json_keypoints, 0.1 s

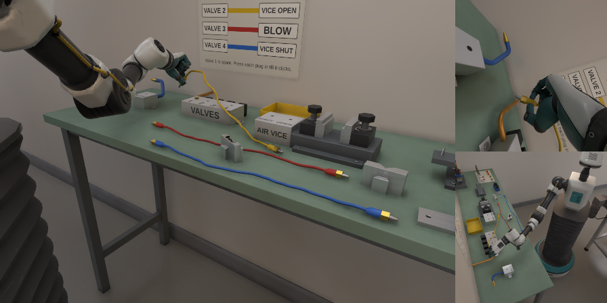R 714 -457 956, 29 -59 -75, 92 -4 39, 2, tips 18 34 106, 19 57 108, 6 45 63, -10 43 56, -22 42 51. Base. Camera -417 -397 1181, 90 -17 -41, -18 -98 0
{"arm": {"points": [678.6, -386.4, 1046.5, 704.0, -456.4, 951.7, 724.0, -457.2, 960.1], "thumb": [17.8, 34.2, 106.1], "index": [19.0, 57.2, 108.5], "middle": [6.5, 44.6, 63.3], "ring": [-10.4, 42.5, 56.2], "little": [-21.9, 42.0, 51.2]}, "base": [0.0, 0.0, 0.000]}

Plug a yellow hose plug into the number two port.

{"arm": {"points": [647.9, -397.0, 1073.8, 662.8, -486.2, 994.2, 682.4, -485.4, 999.6], "thumb": [18.5, 46.2, 99.7], "index": [20.6, 45.2, 101.0], "middle": [6.5, 44.6, 63.2], "ring": [-10.6, 42.8, 55.9], "little": [-21.5, 42.1, 51.3]}, "base": [0.1, 0.1, 0.001]}
